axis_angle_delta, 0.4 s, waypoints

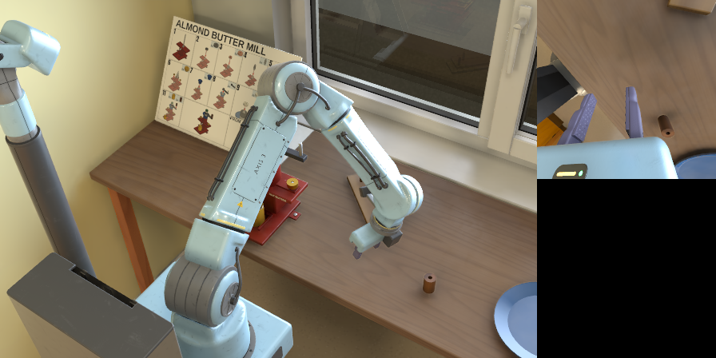R 471 -136 87, 4 28 -96, 94 -33 -5, 45. Camera -475 -620 1295, 56 46 -68, 58 -81 -7

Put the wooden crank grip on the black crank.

position: 2.1 -8.4 -0.9; rotation: 0.08 -0.07 0.99 33.2
